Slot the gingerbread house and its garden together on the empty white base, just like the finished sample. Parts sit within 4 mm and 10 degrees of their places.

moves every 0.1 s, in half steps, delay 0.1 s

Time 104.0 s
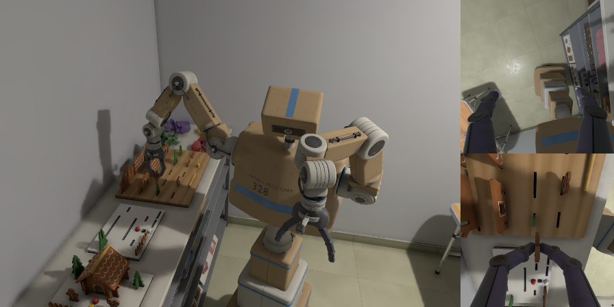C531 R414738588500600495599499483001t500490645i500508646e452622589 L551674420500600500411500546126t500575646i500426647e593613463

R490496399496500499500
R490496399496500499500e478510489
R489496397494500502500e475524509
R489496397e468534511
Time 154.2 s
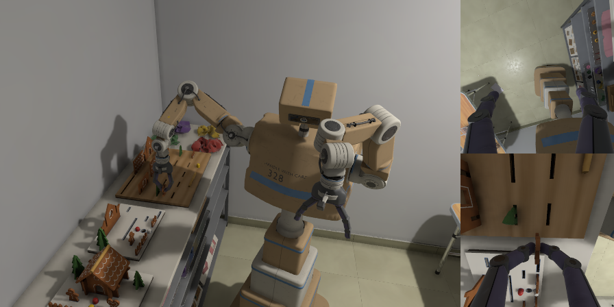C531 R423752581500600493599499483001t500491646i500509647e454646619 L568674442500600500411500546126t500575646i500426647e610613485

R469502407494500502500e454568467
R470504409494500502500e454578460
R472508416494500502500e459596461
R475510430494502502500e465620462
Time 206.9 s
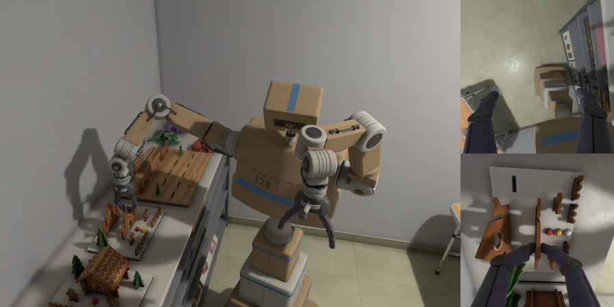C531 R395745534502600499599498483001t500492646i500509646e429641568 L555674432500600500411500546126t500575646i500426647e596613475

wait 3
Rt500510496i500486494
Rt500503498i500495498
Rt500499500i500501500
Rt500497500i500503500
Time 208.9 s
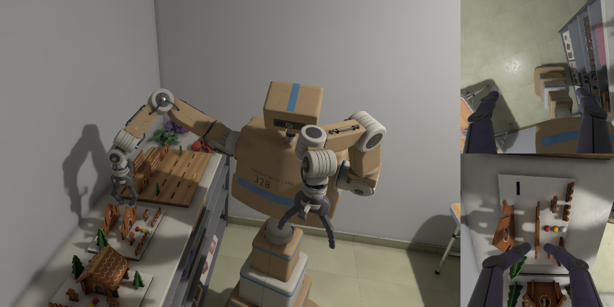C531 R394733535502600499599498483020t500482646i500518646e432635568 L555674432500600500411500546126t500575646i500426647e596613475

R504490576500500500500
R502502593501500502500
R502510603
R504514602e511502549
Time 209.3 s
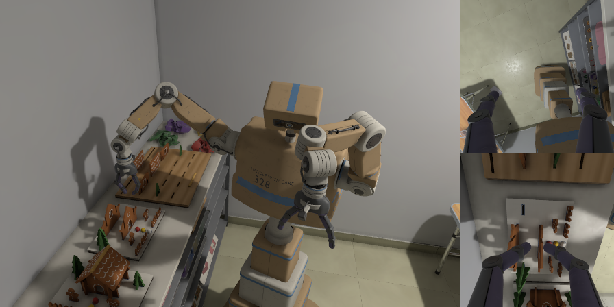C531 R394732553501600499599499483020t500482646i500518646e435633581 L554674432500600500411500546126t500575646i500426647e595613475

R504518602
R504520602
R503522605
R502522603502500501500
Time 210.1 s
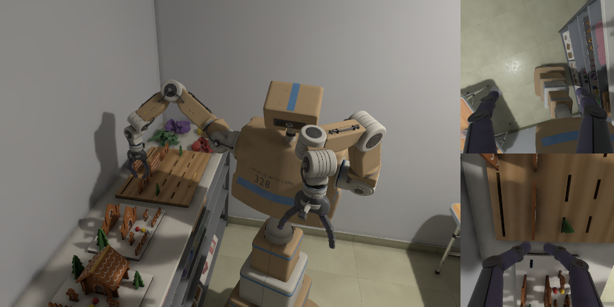C531 R394743598501600499599499483020t500482646i500518646e440637601 L555674432500600500411500546126t500575646i500426647e595613474

R502524555
R502518532
R503510518
hold
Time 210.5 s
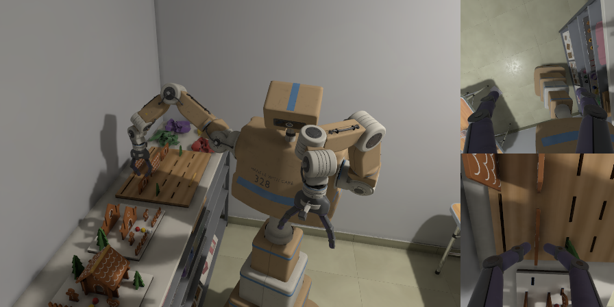C531 R394749608501600500599499484020t500482646i500518646e440641604 L555674432500600500411500546126t500575646i500426647e595613474

hold
R504496499
R504498499
R502512499499500502500
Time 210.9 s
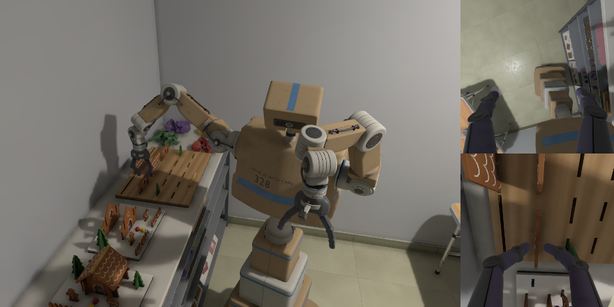C531 R394749608500600500599500484020t500482646i500518646e440641605 L555674432500600500411500546126t500575646i500426647e595613474

R502526499
R502528501
R504526501
R504512499501500502500
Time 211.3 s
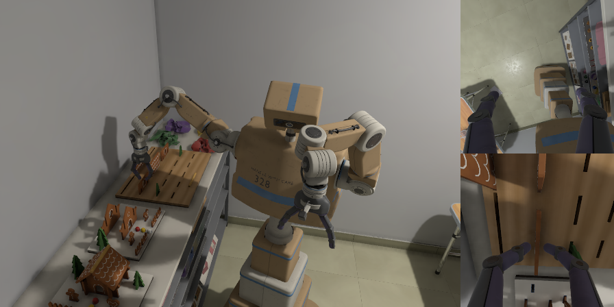C531 R394755608500600500599500484020t500482646i500518646e438645605 L554674432500600500411500546126t500575646i500426647e595613474

R504502501
hold
hold
Rt500504500i500495500
hold
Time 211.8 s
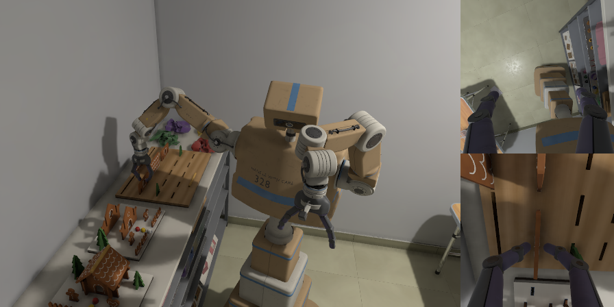C531 R394756608499600500599501484020t500482646i500518646e438646606 L555674432500600500411500546126t500575646i500426647e595613474

R502496499t500504500
Rt500504500i500495500
Rt500504500i500495500
Rt500504500i500495500
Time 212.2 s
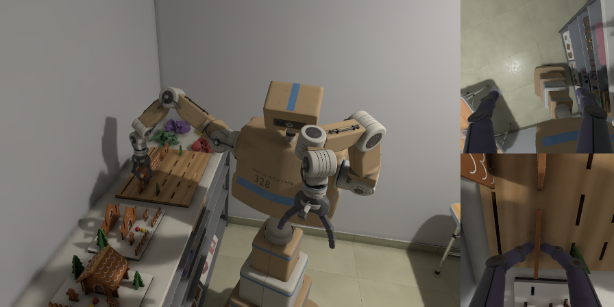C531 R394756608499600500599501484010t500486646i500513646e438646605 L555674432500600500411500546126t500575646i500426647e595613474

Rt500504500i500495500
Rt500501500i500499500
Rt500504498i500492496
Rt500509495i500485492
R502494501t500512494i500481490
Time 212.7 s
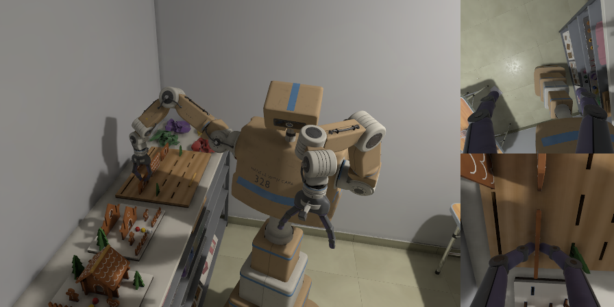C531 R394756608499600500599501484004t500489646i500510647e438646605 L555674432500600500411500546126t500575646i500426647e595613474

R502478501
R503462497500498500500t500512495i500483492
R502450483500486500500
R498442468500474500500
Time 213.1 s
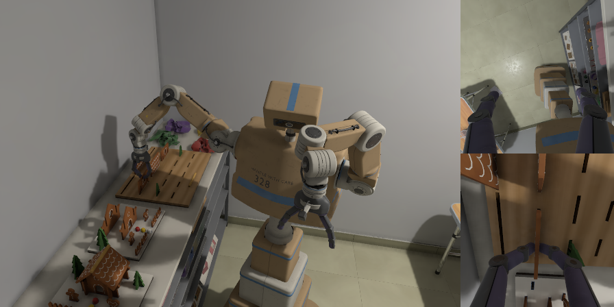C531 R394751607499600500599501486001t500491645i500508646e439643605 L555674432500600500411500546126t500575646i500426647e595613474

R495442450500468500500t500511495
R493446436500466500500
R494452429501464498500
R491454426499462498500
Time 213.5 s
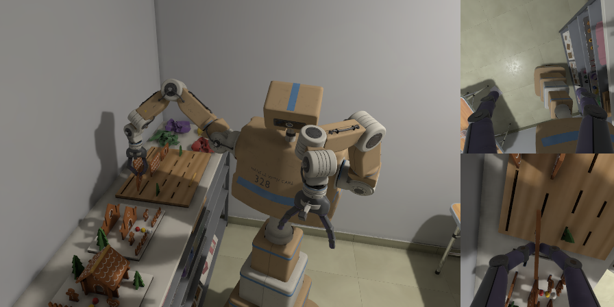C531 R392739595499600500599501511001t500491645i500508646e441635599 L555674432500600500411500546126t500575646i500426647e595613474

R492456423499462498500
R493458425499464498500
R492460423500464500500
R492460423500464500500
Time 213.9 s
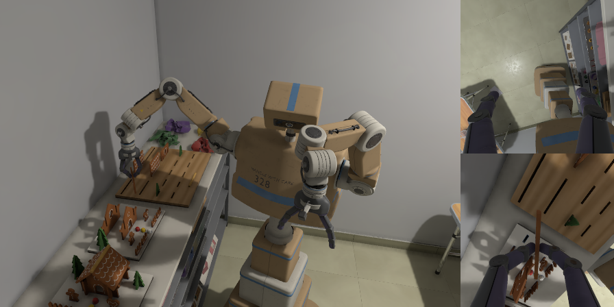C531 R390730578500600501592499539001t500491645i500508646e440630589 L555674432500600500411500546126t500575646i500426647e595613474

R492460423499464498500
R492460423498464499500e494496454
R492460422498462499500e492504461
R492460423500464500500e489506459
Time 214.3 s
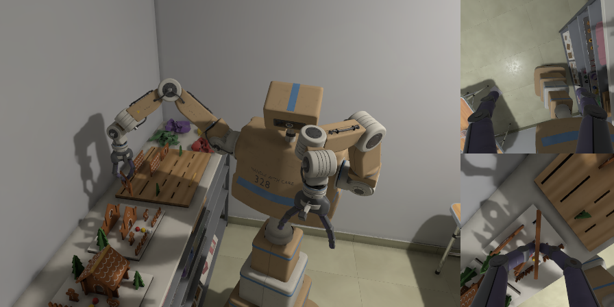C531 R387722560501600501578499563001t500491645i500508646e440627578 L555674432500600500411500546126t500575646i500426647e595613475

R492464422500464500500e487508452
R492468422500464500500e489510443
R491476418500462500500e487516435
R492488415499462498500
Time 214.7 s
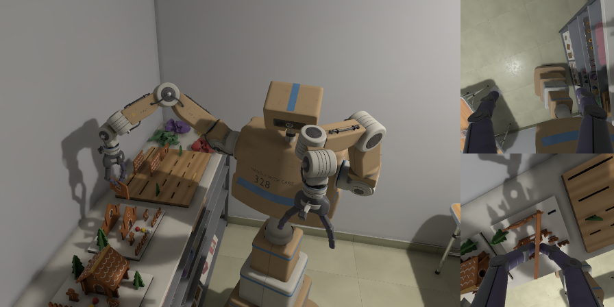C531 R385715543500600502557498582001t500491645i500508646e438628568 L555674432500600500411500546126t500575646i500426647e596613475

R492512423498464499500
R494534438498466501500
R496550460498468501500
R498556478498472501500
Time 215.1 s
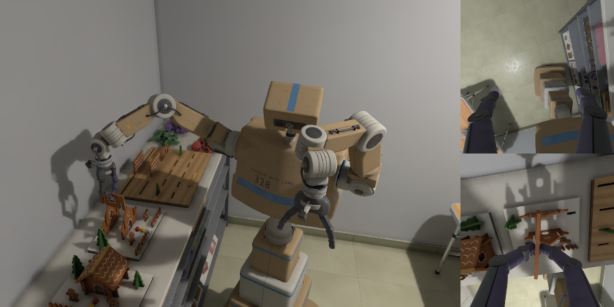C531 R383720526501600503532497595001t500491645i500508646e436633554 L554674432500600500411500546126t500575646i500426647e596613475

R501548489498478501500
R503532497499486502500
R504514501499492502500
hold
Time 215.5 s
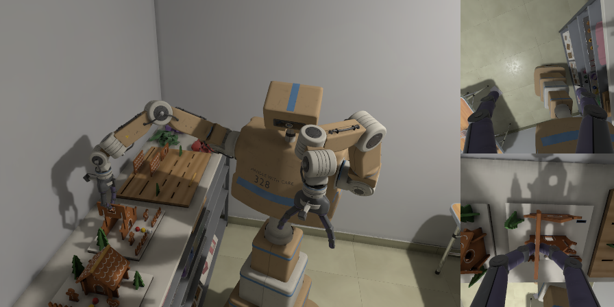C531 R383730524501600503518497598001t500491645i500508646e433638551 L554674432500600500411500546126t500575646i500426647e596613475

hold
hold
R503500503
R503504505
R505514503501500502500
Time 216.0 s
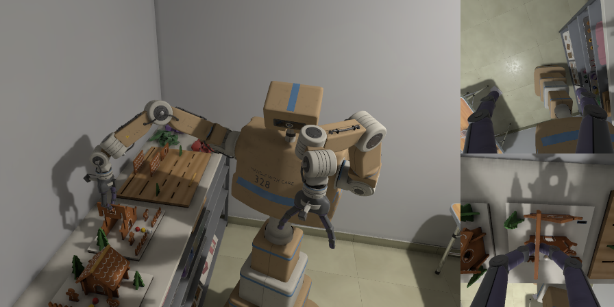C531 R383731524501600502518498598001t500491645i500508646e433638551 L555674432500600500411500546126t500575646i500426647e596613475

R504524501
R504532501
R504532501
R503528503
